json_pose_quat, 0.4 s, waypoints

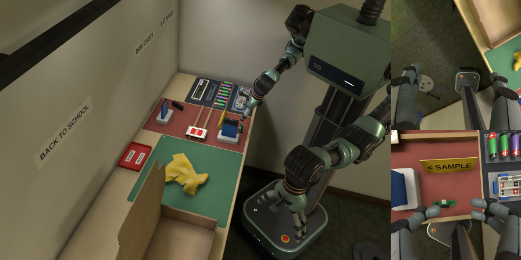R 172 -345 76, 11 -30 -95, -83 -55 8, 49, tips 0 -33 130, 12 32 131, -12 33 131. L 656 240 318, 0 0 -100, 0 -100 0, 126, tips 0 75 145, 12 -74 147, -12 -74 147. Base. Camera 1181 444 1090, -49 -56 -67, -78 62 6
{"right": {"position": [0.172, -0.345, 0.076], "rotation": [0.111, 0.873, -0.460, 0.119], "gripper": 0.049, "thumb": [0.000, -0.033, 0.130], "index": [0.012, 0.032, 0.131], "middle": [-0.012, 0.033, 0.131]}, "left": {"position": [0.656, 0.240, 0.318], "rotation": [0.001, 1.000, 0.000, -0.001], "gripper": 0.126, "thumb": [0.000, 0.075, 0.145], "index": [0.012, -0.074, 0.147], "middle": [-0.012, -0.074, 0.147]}, "base": [0.000, 0.000, 0.000]}

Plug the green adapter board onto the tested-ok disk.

{"right": {"position": [0.172, -0.347, 0.075], "rotation": [0.110, 0.873, -0.460, 0.119], "thumb": [0.000, -0.034, 0.130], "index": [0.012, 0.032, 0.132]}, "left": {"position": [0.656, 0.237, 0.319], "rotation": [-0.001, 1.000, 0.000, -0.001]}}
